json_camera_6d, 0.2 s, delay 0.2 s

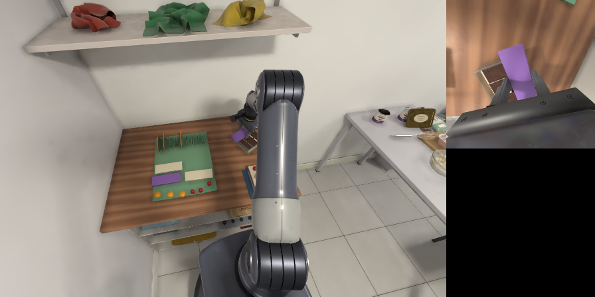R 102 -82 940, -14 50 85, -63 -71 32, 46. Base. Head -16 50. Camera 741, 0 -64 -77
{"arm": {"position": [0.102, -0.082, 0.940], "rotation": [-0.768, 0.490, -0.412, -0.626, -0.712, 0.319], "gripper": 0.046}, "base": [0.000, 0.000, 0.000], "head": [-0.271, 0.871]}

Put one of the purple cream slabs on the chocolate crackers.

{"arm": {"position": [0.135, -0.087, 0.948], "rotation": [-0.767, 0.494, -0.410, -0.627, -0.711, 0.318], "gripper": 0.045}, "base": [0.000, 0.000, 0.000], "head": [-0.270, 0.871]}
